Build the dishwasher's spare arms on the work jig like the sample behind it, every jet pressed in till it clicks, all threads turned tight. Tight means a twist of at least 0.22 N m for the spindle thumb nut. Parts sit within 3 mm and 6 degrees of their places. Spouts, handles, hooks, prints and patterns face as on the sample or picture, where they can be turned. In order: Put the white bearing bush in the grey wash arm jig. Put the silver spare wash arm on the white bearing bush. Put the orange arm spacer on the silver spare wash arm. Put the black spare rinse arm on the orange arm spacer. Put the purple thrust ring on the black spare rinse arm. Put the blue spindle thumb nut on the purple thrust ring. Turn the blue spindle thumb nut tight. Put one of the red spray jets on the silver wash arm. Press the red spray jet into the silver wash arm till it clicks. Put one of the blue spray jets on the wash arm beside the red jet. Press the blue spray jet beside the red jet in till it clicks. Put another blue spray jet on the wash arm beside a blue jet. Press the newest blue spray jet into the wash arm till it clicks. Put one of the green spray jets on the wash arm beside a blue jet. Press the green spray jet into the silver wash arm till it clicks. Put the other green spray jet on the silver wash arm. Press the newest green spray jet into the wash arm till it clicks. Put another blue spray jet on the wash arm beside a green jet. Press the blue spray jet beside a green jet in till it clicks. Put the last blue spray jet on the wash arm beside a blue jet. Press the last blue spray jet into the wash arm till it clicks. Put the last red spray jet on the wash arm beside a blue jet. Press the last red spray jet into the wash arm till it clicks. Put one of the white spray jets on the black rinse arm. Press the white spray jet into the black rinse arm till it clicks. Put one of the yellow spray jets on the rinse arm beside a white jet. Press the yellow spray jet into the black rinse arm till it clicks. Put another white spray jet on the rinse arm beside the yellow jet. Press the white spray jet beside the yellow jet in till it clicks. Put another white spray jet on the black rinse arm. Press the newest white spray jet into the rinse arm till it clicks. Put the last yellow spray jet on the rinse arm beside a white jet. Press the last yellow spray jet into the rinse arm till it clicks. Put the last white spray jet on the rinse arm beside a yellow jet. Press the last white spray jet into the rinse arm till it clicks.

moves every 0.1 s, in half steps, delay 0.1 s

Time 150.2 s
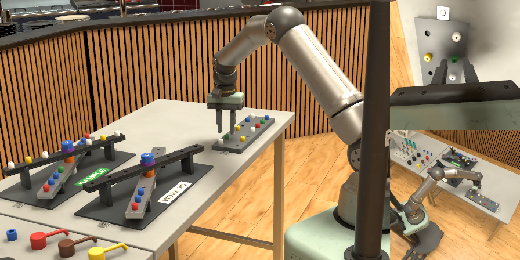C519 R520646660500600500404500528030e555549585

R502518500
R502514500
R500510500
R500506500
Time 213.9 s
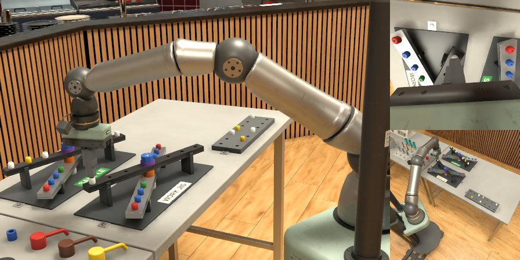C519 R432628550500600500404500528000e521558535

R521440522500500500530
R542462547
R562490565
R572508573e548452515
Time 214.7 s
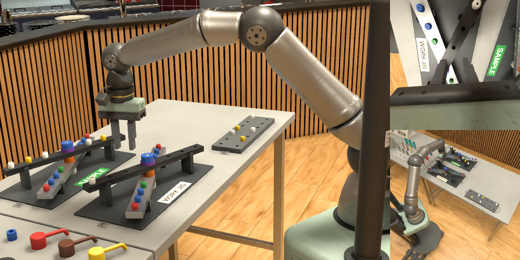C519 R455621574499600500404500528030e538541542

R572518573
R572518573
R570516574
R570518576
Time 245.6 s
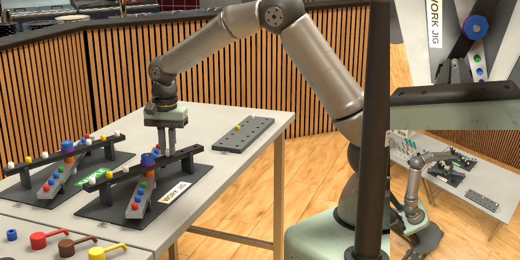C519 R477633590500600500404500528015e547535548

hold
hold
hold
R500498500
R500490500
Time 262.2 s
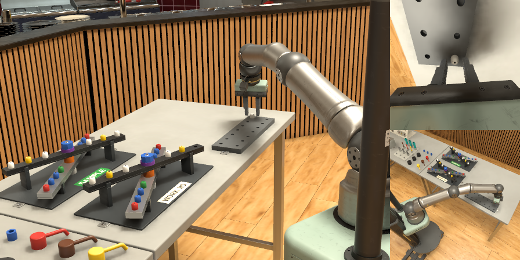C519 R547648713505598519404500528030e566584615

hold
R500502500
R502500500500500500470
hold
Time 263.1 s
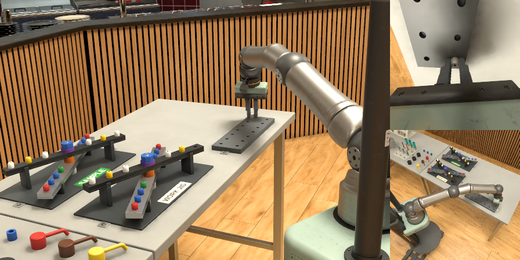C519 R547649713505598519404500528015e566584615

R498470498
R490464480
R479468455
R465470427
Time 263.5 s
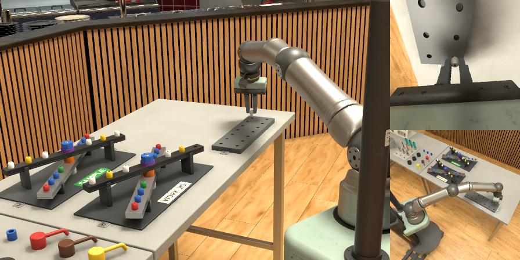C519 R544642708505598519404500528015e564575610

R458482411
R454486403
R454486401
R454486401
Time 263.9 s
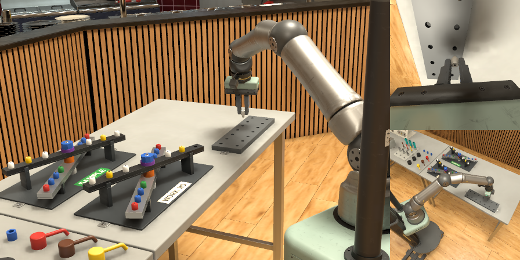C519 R533638685505598519404499528015e558555594

R454486403
R454486403
R454486401e482458430
R454486403
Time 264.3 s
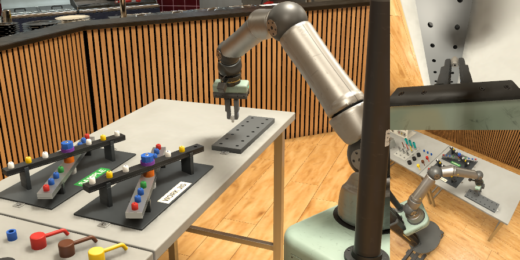C519 R524635666505598519404500528015e554543578

R452486403
R455484405
R452486403
R452486403
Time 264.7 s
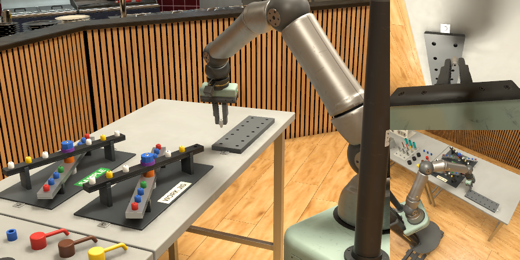C519 R513632644505598519404500528015e554536563

R454486403
R454486403
R454486403
R454486403
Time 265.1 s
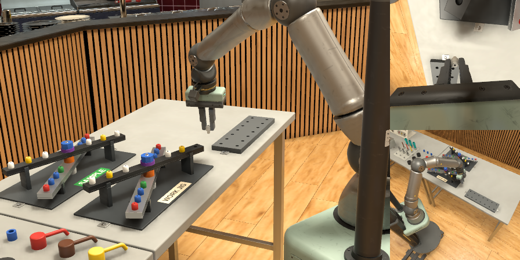C519 R503629622505598519404500528015e555531551

R455488409
R466504433
R482520461
R492518481
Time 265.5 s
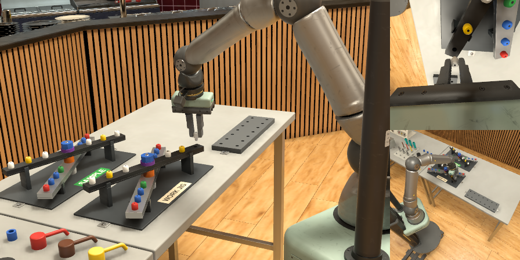C519 R496629607505598519404500528015e555530545

hold
hold
hold
R500502502
R500504502
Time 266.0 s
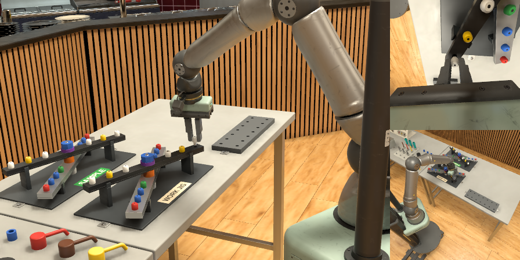C519 R495630607505598519404500528015e554530545

R500508500
R500510500
R500510500
R500510500
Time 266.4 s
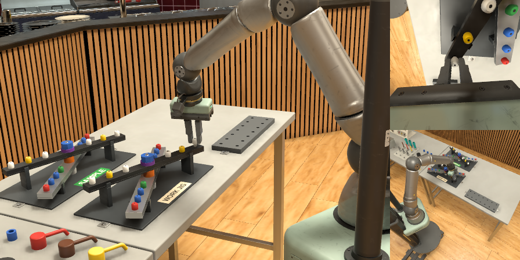C519 R495632607505598519404500528015e554531546

hold
hold
hold
R500504500
R500506500500500500510
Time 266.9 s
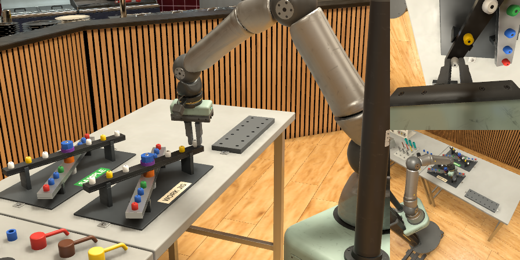C519 R495633607505598519404500528015e553531546

hold
hold
hold
R500498500
R500490500
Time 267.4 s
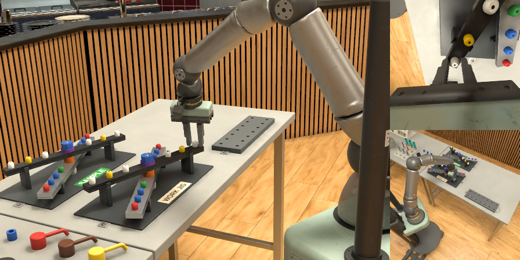C519 R495634607505598519404500528025e553531546

R500482500498500500500
R500482498490500502500
R500488498481500506500
R500494498475500507500
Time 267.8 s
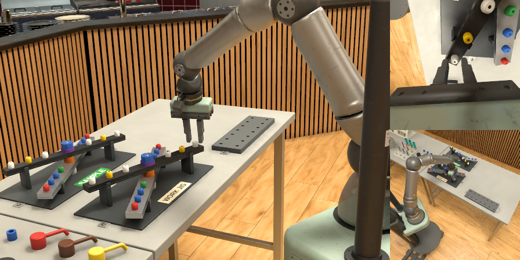C519 R495630606503599511404500528025e555531548

R500500498477500507500
R498502498487500505500
hold
hold
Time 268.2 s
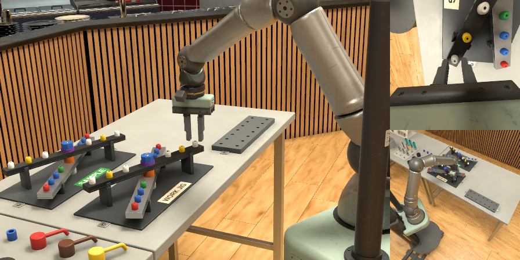C519 R495630606500600500404500528025e555531551

R502500500500500500475
R502502500
hold
hold
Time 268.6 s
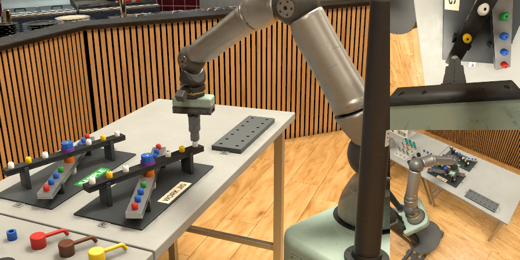C519 R495630606500600500404500528000e555531551

R500502500
R500510500
R500516500
R500522500
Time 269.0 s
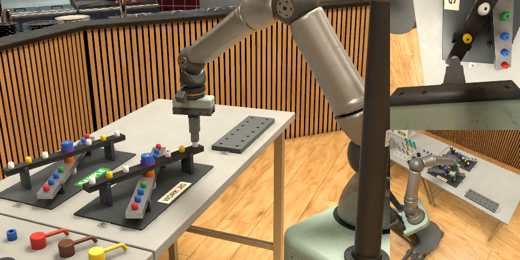C519 R495631606499600500404499528000e555531551

R500530500
R500532500
R500534500
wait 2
R500516500
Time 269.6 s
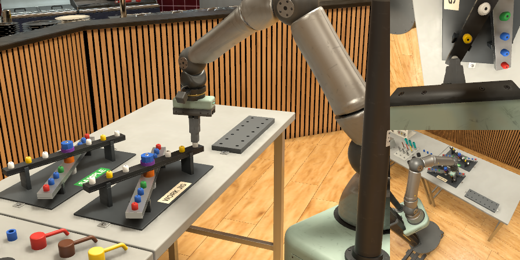C519 R495631606499600500404499528000e555531552

R500498500
R500478500500500498500
R500458500500500500540
R502444500500500500540
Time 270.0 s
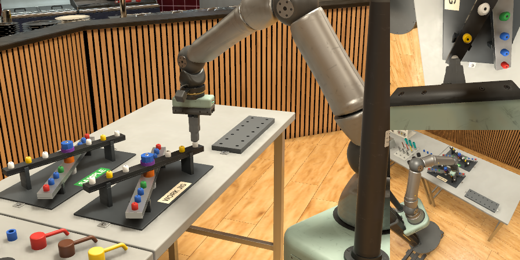C519 R495628606500600500404500528000e556531551

R505436497500500500540
R518428486500500500530
R530424478
R539428472
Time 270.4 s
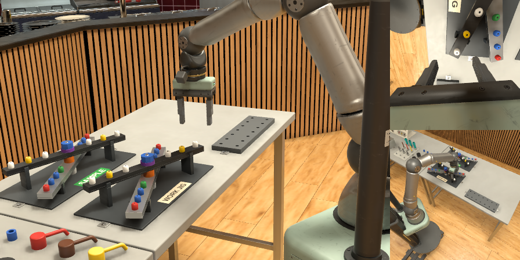C519 R499611603500600500404500528070e565526547

R543436469
R535452473
R525468481
R511484492
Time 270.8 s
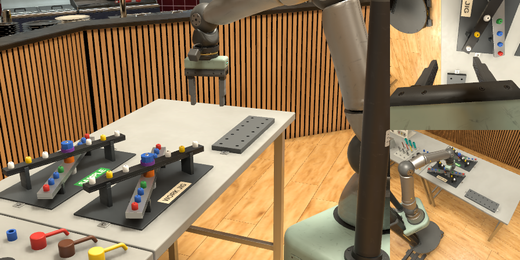C519 R506600598500600500404500528070e575522541

R504496497
hold
hold
hold
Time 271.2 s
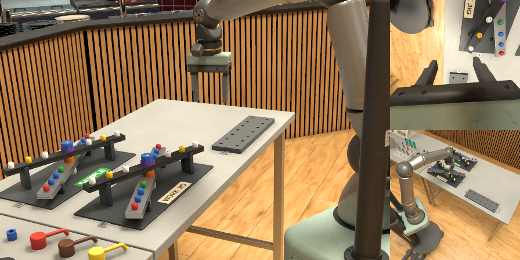C519 R507599597500600500404500528070e576522541

hold
hold
hold
hold
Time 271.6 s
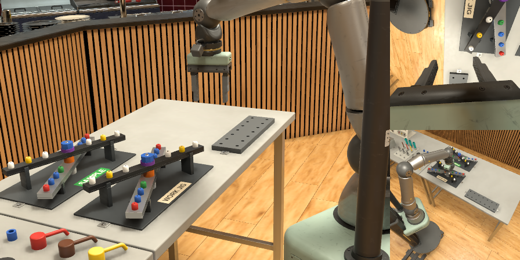C519 R507599597500600500404500528070e576522541

hold
hold
hold
hold
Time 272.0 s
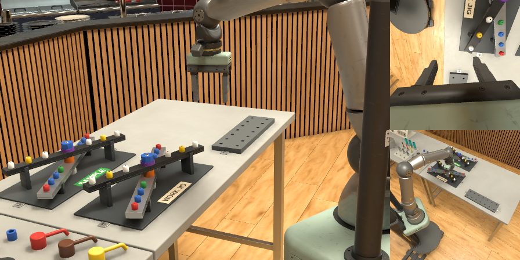C519 R507599597500600500404500528070e576522541

done
